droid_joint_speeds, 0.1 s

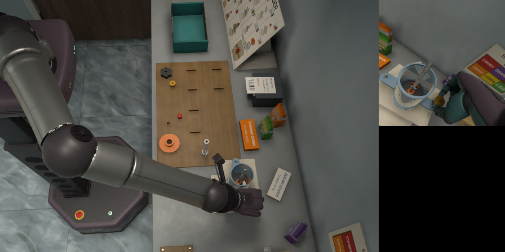R joints 60 84 43 63 -30 18 -33, 632 -325 176, 2 6 -100, 100 -1 2, 9, tips 15 29 124, 15 62 125, 7 45 63, -10 42 56, -22 42 51. Torso joints 944. Base. Camera 437 -541 1163, 4 43 -90, 100 -6 1

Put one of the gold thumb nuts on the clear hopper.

[0.00, 0.00, 0.00, 0.00, 0.00, 0.00, 0.00, 1.00, 0.000, 0.000, 0.000, 0.000, 0.000, 0.000, 0.000, 0.000, 0.000, 0.000, 0.000, 0.000, 0.000, 0.000, 0.000, 0.000, 0.000, 0.000, 0.00]
